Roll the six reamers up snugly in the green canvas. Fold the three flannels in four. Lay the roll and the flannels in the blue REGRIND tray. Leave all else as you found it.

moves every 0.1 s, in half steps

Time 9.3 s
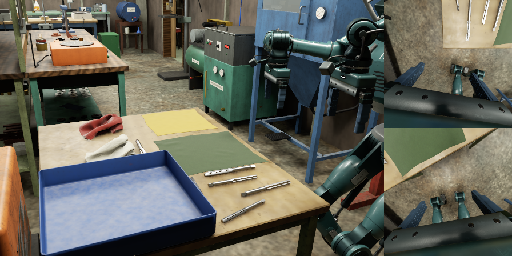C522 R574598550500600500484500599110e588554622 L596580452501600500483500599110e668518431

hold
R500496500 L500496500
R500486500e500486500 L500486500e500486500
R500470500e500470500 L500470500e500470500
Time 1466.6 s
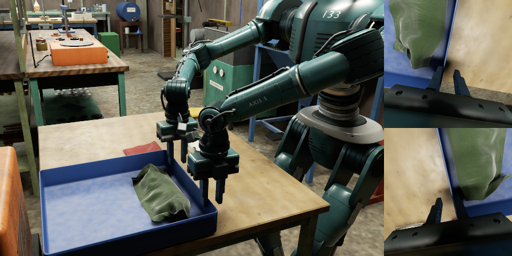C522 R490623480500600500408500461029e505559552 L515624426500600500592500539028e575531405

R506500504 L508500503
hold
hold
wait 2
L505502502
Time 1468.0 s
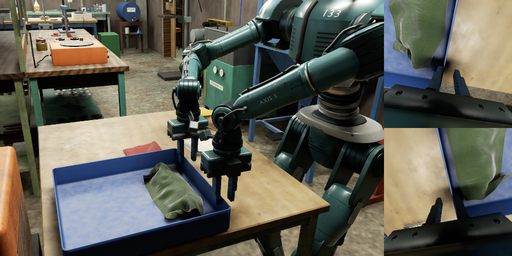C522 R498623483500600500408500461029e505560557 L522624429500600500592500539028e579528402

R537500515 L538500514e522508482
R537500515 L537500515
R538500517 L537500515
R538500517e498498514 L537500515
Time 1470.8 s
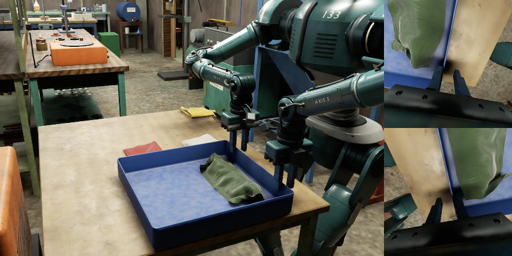C522 R538623500500600500408501460029e508567568 L563624446500600500592500539028e597534391

hold
hold
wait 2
R500500500 L500498500
R499498498500500500500 L497496499
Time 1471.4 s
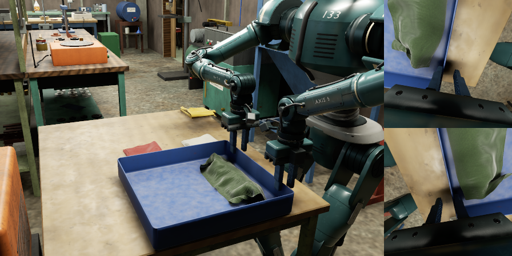C522 R538623500501600501408501460028e508567568 L563624446501600500592500539028e597534391

R494492496 L492490497
R490484494498502501500 L487482497
R488478495 L489476496
R492474497 L492472497
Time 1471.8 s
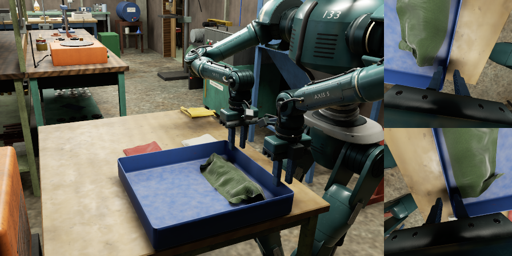C522 R536619499500600500408500461028e507566568 L561620446500600500592500539027e598532391

R495472498 L495472498
R497476499 L497476499
R497484499 L497484499
R498492501 L497490499
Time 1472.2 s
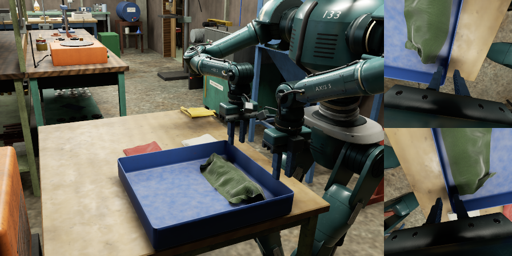C522 R536615499500600500408500461028e506564567 L560615446500600500592500539027e599529390

R500496500
hold
hold
hold
R497500499500500500540 L500500500500498500535
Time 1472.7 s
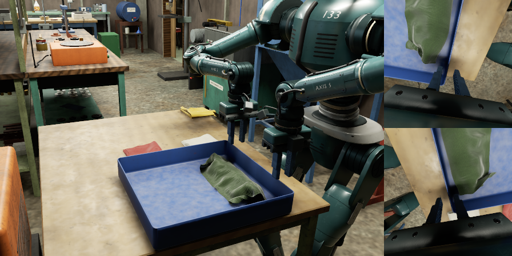C522 R536615499500600500408500461028e506563567 L560615446500600500592500539027e599529390

R495500498500500500540 L497500499
R487498496500500500540 L491500496
R479498493500500500540 L483498493
R470498488500500500534 L475498490
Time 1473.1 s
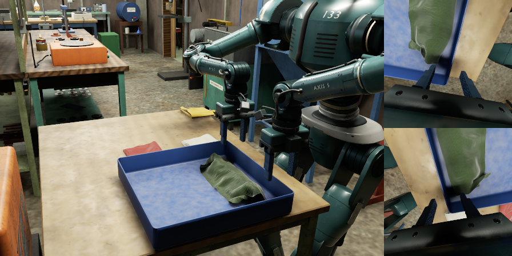C522 R532614498500600500408500461061e505563567 L558615444500600500592500540062e598529390

R466498486 L471498488
R464500487 L470500488
R464504487 L470502488
R464510487 L472506489
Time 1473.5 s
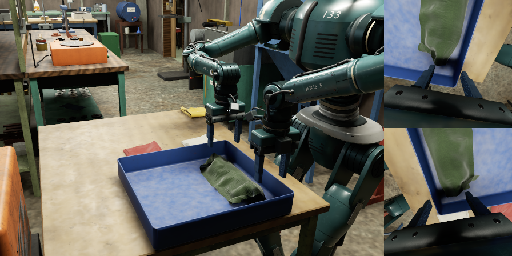C522 R525615495500600500408500461082e505561567 L552615442500600500592500540062e596529391

R467514488 L473510491
R470514490 L476512492
R477512494 L479512493e486500507
R487508496 L487508496
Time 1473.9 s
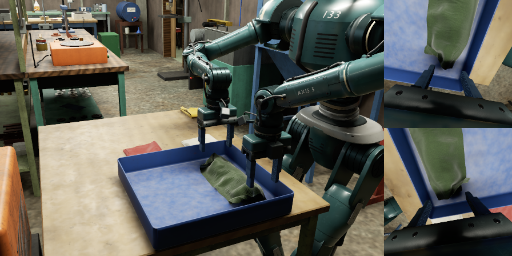C522 R519617493500600500408500461082e505561566 L547618440500600500592500540062e593529392

R494504496
hold
R500500500
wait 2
R500502500 L500502500
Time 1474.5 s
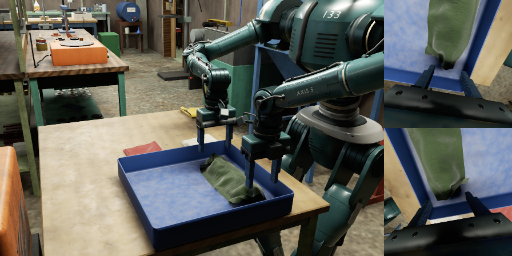C522 R518618493500600500408500461082e505561566 L547618440500600500592500540062e593529393

R500506500 L498506501
R501512502 L499514503
R503518501 L500520504501502502500
R503524501 L500526504
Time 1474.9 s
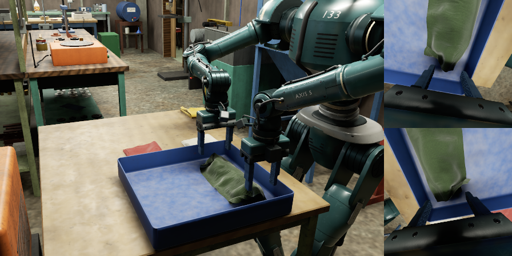C522 R519620493500600500408500461082e505563566 L546620440500600500592500540062e592531393

R503526501502500499500 L498528505
R503528501 L498528505
R503528501 L500528504
R501526502 L501526502
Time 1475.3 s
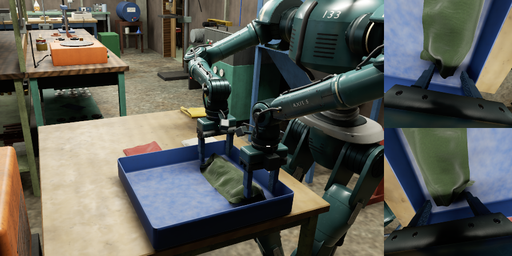C522 R519626493501600501408501461082e507565566 L546626441499600500592500539062e590534394

R500522500 L501524502
R500516500 L500516500
R500510500 L500510500
R500504500
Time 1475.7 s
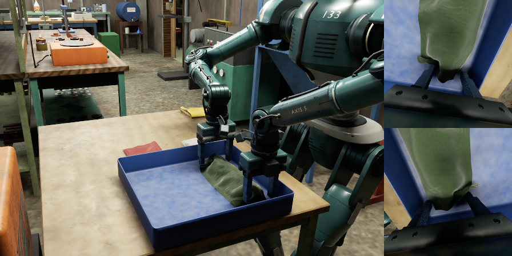C522 R519629493501600500408501461082e507567566 L546630441499600500592500539062e590537395

hold
hold
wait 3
L500502500
R500504500 L500504500
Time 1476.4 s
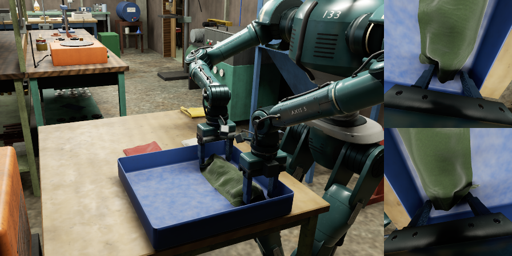C522 R519630493500600500408501461082e507567566 L546630442499600500592500539062e590537395

R500506500e497496499 L500506500
R500506500499500503500 L502506499
R500504500 L503506501499500498500
R500506500 L501506502
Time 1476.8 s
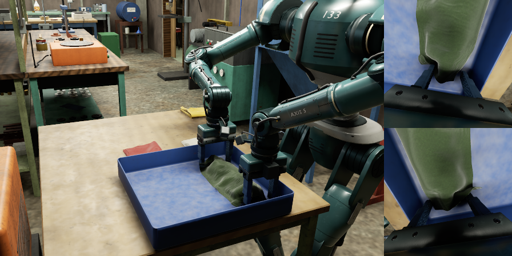C522 R519631493499600500408499461082e507566566 L547632442500600500592500539062e589538395

hold
R500504500 L500502500
hold
hold
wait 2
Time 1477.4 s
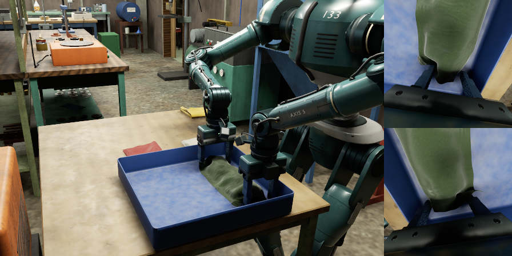C522 R519632493499600500408499461082e507567566 L547632442500600500592500539062e589538395

R500500500500500500497 L500500500500500500497
hold
R500500500500500500497
L500500500500500500497
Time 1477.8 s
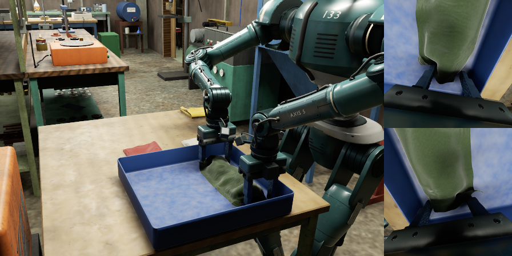C522 R519632493499600500408499461076e507567566 L547632442500600500592500539056e589538395

R500500500500500500497
L500500500500500500497
R500500500500500500497
L500500500500500500497
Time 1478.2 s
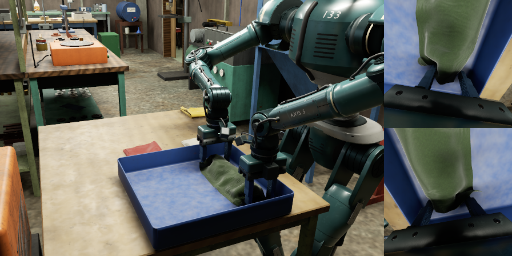C522 R519632493499600500408499461071e507567566 L547632442500600500592500539050e589538395

R500500500500500500497
L500500500500500500497
R500500500500500500497
L500500500500500500497
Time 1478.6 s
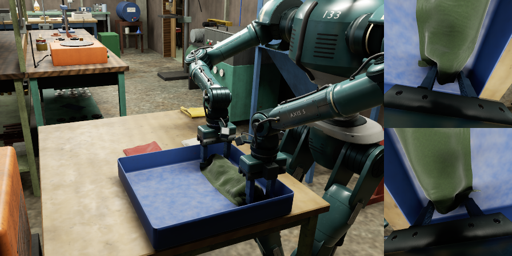C522 R519632493499600500408499461065e507567566 L547632442500600500592500539044e589538395

R500500500500500500497
L500500500500500500497
R500500500500500500497
L500500500500500500497
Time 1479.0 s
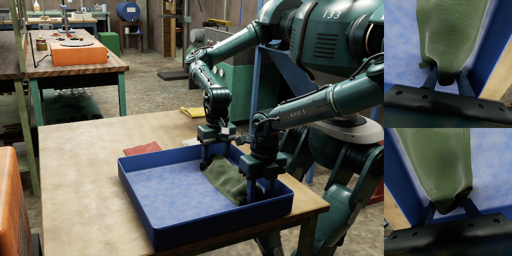C522 R519632493499600500408499461059e507567566 L547632442500600500592500539039e589538395

R498500501500500500497
L500500500500500500497
R500500500500500500497
L500500500500500500497
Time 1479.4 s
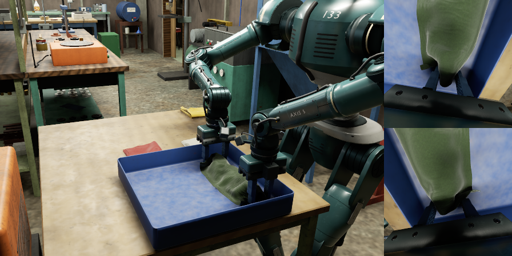C522 R519632493499600500408499461053e507567566 L547632442500600500592500539033e589538395

R500500500500500500497
L500500500500500500497
R500500500500500500497
L500500500500500500497
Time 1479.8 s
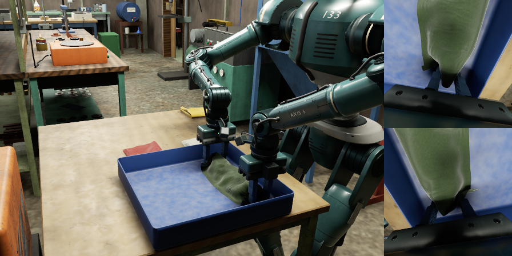C522 R519632493499600500408499461047e507567566 L547632442500600500592500539027e589538395

R500500500500500500497
L500502500500500500497
R500500500500500500497
L500500500500500500497
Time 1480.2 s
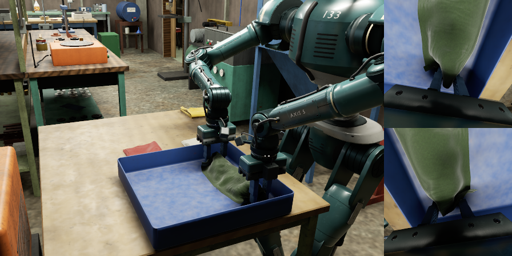C522 R519632493499600500408499461041e507567566 L547632442500600500592500539021e589538395

R500500500500500500497
L500500500500500500497
R500500500500500500497
L500500500500500500497
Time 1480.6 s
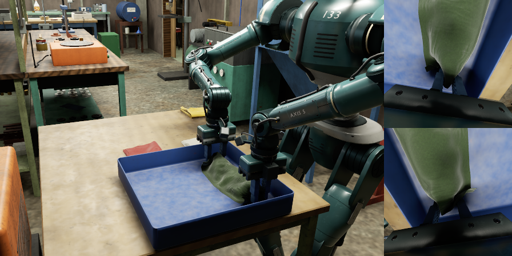C522 R519631493499600500408499461036e507567566 L547632442500600500592500539018e589538395

R500500500500500500497
L500500500500500500497
R500502500500500500497
L500500500500500500497
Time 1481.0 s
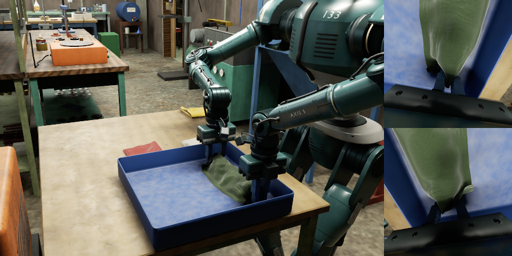C522 R519632493499600500408499461030e507567566 L547632442500600500592500539012e589538395

R502500499500500500497
hold
R500500500500500500497
hold
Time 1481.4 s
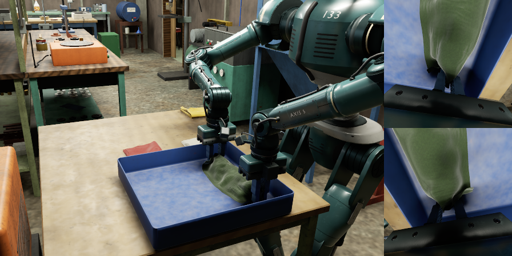C522 R519631493499600500408499461024e507567566 L547632442500600500592500539012e589538395

R500502500500500500497
hold
R500500500502500499497
hold
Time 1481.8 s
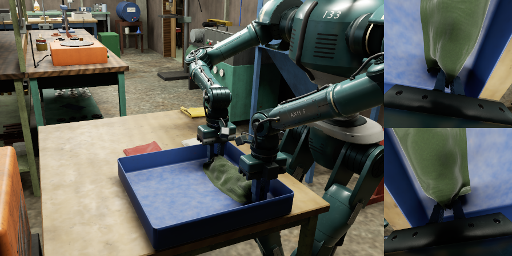C522 R519631493499600501408499461019e507567566 L547632442500600500592500539012e589538395

R500502500500500500497
hold
R500502500500500500497
hold
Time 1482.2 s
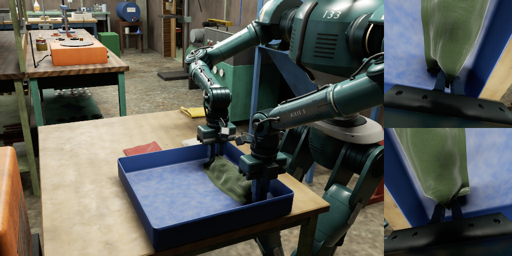C522 R519631493499600500408499461015e507567566 L547632442500600500592500539012e589538395

R500502500500498500497
hold
R500502500500500500497
hold
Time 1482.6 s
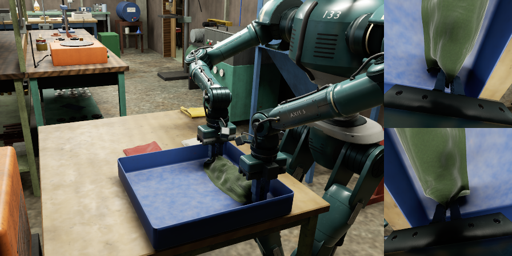C522 R519631493499600500408499461010e507567566 L547632442500600500592500539012e589538395

R500502500500500500497
hold
R500502500500500500497
hold
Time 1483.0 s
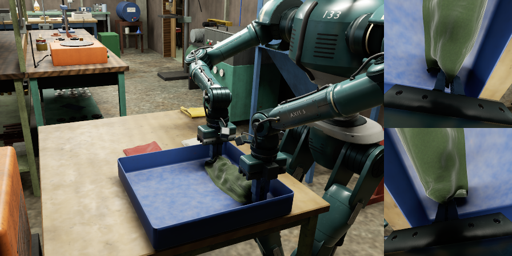C522 R519632493499600500408499461003e507567566 L547632442500600500592500539012e589538395

hold
L497502499
hold
R500500500501500497507
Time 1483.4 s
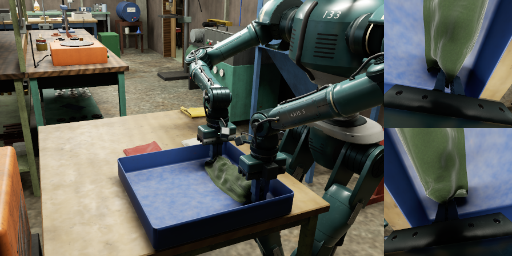C522 R519632493499600500408499461003e507567566 L546632442500600500592500539012e589538395

hold
R500502500500500500500
hold
hold
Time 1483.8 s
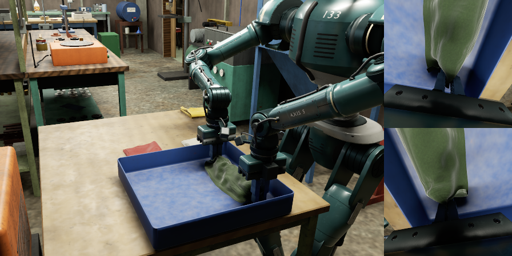C522 R519632493500600500408500461003e507567566 L546632442500600500592500539012e589538395

hold
hold
hold
hold
hold
L497500499
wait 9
L499502498
hold
hold
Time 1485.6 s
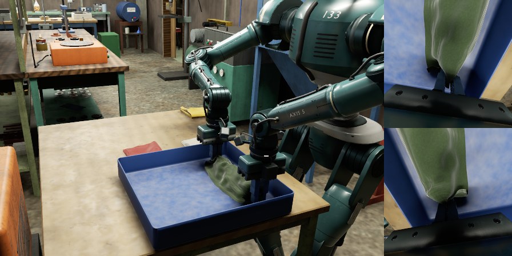C522 R519632493500600500408500461003e507567566 L546632441500600500592500539012e589538395

hold
hold
hold
L497500499
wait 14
R500500500499500498506 L500502500500500500497
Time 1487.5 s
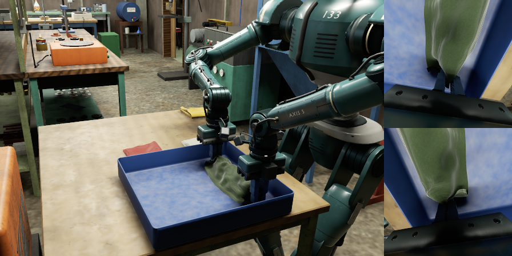C522 R519632493500600500408500461003e507567566 L546632441500600500592500539012e589538395

R497500499
L496500497
R494500496 L492500497500500500497
R491500496 L489500496
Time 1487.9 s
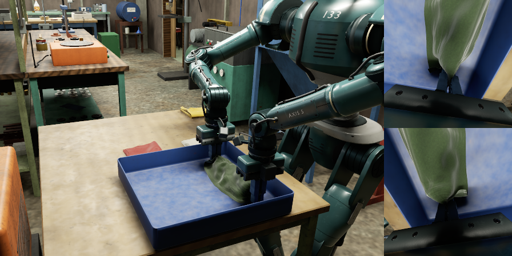C522 R519631493501600500408500461003e507567566 L545632441500600500592500539006e589538395

R489500496 L489500496500500500497
R489500496 L488500495
R489500496 L487500493e493494504
R491500496 L487500493
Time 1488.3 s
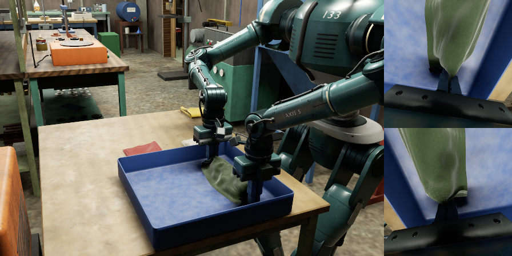C522 R516631492501600500408500461003e507566565 L542632440500600500592500539003e588538396

R491500496 L487498493
R492500497502500499500 L489498496500500500506
R492500497 L492500497
L495500498
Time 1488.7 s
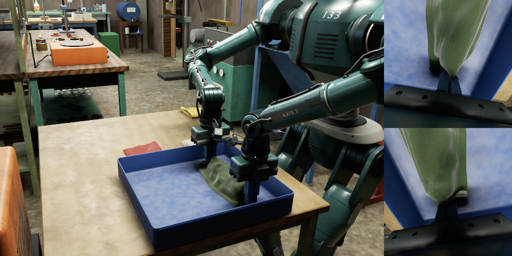C522 R515631491501600501408501461003e507566564 L540632439500600500592500539004e587537396

hold
L497500499
hold
hold
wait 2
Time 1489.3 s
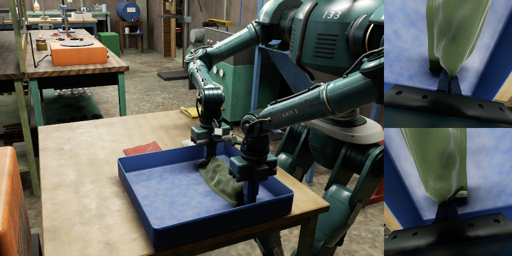C522 R515631491501600500408501461003e507566564 L540632439500600500592500539004e587537397

hold
hold
hold
hold
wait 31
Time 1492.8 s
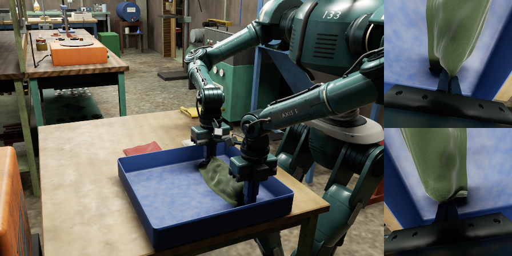C522 R515631491501600500408501461003e507566564 L540632439500600500592500539004e587537397

hold
hold
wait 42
R497500499
L497500499
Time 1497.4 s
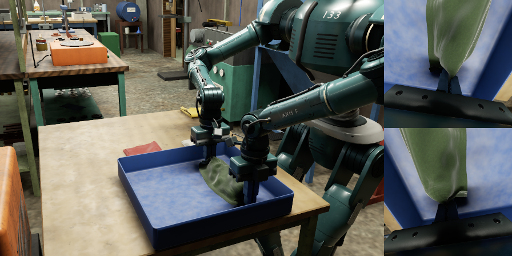C522 R515631491501600501408501461003e507566564 L540632439500600500592500539004e587537397

R492500497 L492500497
R486500494 L486500494
R479500490 L480500492
R475500490 L475500490
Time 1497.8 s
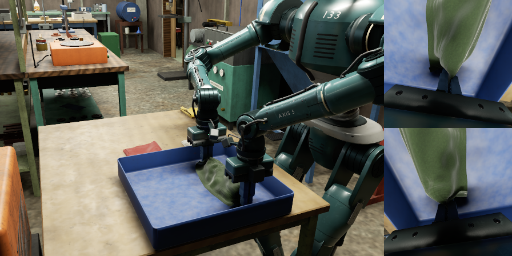C522 R512631490501600501408501461003e507566563 L537632437500600500592500539004e586538397

R472500489 L471500488
R471500488498500501500 L471500488
R471500488 L471500488
R470500488 L471500488
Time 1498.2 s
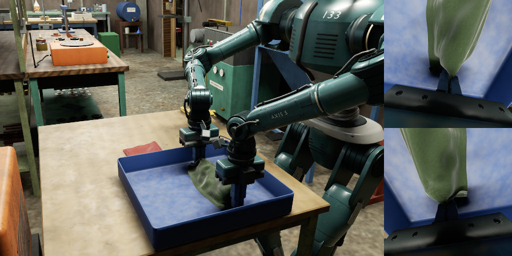C522 R506631487501600500408501461003e506565561 L531632435500600500592500539004e584538399

R470500488 L471500488
R471500488 L471500488
R471500488 L471500488
R471500488 L471500488
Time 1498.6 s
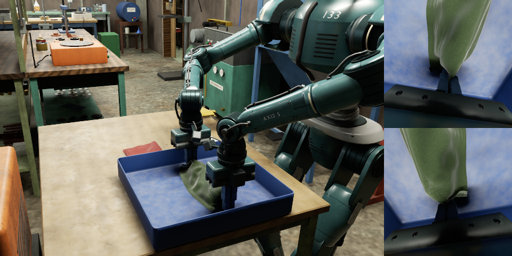C522 R499631485501600500408501461003e506564558 L525632432500600500592500539004e581540401

R471498488 L470500488e487498511
R470498490 L470498488e486498512
R470500488499500503500 L470498488e487502511
R471500488e498490483 L472500489e488506513
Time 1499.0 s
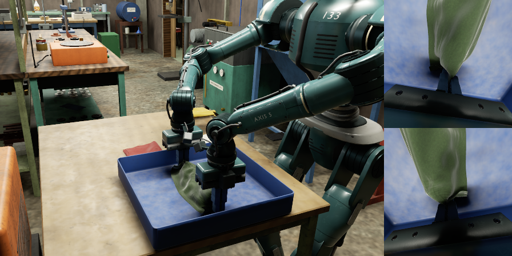C522 R493631482500600500408500461003e506564555 L518632429500600500592500539004e578540403

R471500488 L472500489e488506513
R474500488 L474500488e488504513
R480502492 L479502490
R484498495 L483500493500498500500
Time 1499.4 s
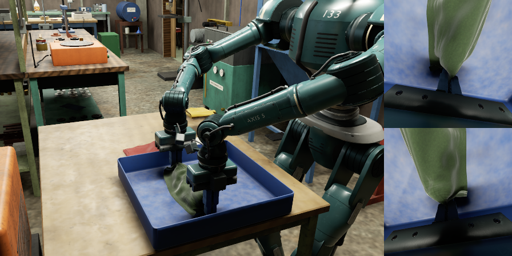C522 R488631480500600500408500461003e506562551 L514632427500600500592500539004e576541406

R489500496 L489500496
hold
R499500498
hold
hold
